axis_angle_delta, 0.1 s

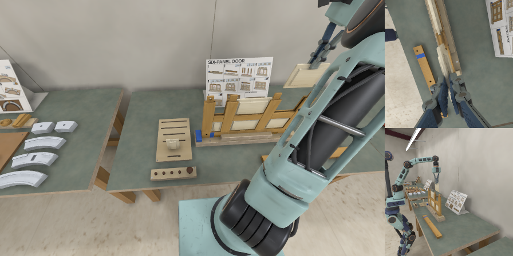R 462 -338 455, 0 1 -100, 100 -1 0, 6. Base. Camera -5 129 728, 61 -5 -79, -8 -100 0

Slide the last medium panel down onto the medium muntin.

position: -0.4 -0.7 -1.2; rotation: -0.99 0.05 -0.13 0.3; gripper: 0.0
base: 0.0 0.0 0.0
